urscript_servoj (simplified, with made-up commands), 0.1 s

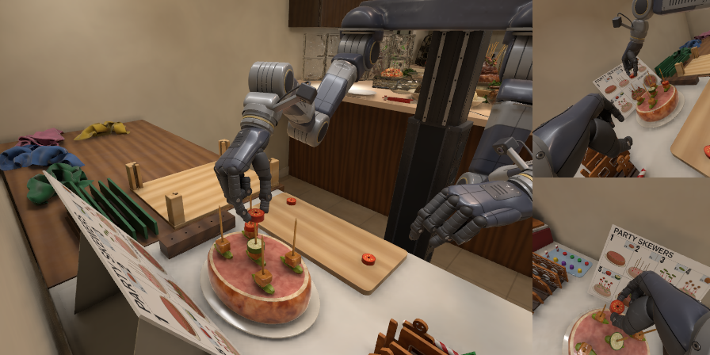R joints -6 57 -16 61 15 -76 28, 677 -8 219, 0 31 -95, 100 0 0, 13, tips 16 26 124, 16 64 125, 7 44 68, -10 42 60, -21 40 55. L joints 6 18 26 105 52 -92 -44, 495 210 193, 27 -40 -88, -78 44 -44, 18, tips 15 -23 125, 16 -70 126, 6 -44 74, -10 -40 66, -22 -39 59. Torso joints 620. Base. Camera 965 328 489, -62 -66 -43, -73 68 1
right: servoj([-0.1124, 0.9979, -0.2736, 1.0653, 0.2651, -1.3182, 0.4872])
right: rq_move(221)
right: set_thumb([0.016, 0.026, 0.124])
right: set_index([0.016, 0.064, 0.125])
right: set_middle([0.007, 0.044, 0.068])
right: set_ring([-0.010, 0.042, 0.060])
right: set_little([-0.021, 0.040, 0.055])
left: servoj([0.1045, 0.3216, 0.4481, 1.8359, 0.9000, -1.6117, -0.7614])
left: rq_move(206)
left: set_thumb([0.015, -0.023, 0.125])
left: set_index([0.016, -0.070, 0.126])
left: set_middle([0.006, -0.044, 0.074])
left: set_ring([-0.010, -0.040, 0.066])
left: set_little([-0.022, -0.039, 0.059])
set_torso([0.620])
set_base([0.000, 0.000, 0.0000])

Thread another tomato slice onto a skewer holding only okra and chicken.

right: servoj([-0.1285, 1.0085, -0.2763, 1.0421, 0.2577, -1.3049, 0.4999])
right: rq_move(254)
right: set_thumb([0.016, 0.031, 0.123])
right: set_index([0.016, 0.059, 0.124])
right: set_ring([-0.010, 0.041, 0.060])
left: rq_move(205)
left: set_thumb([0.015, -0.024, 0.125])
left: set_middle([0.006, -0.043, 0.074])
set_base([0.000, 0.000, -0.0001])
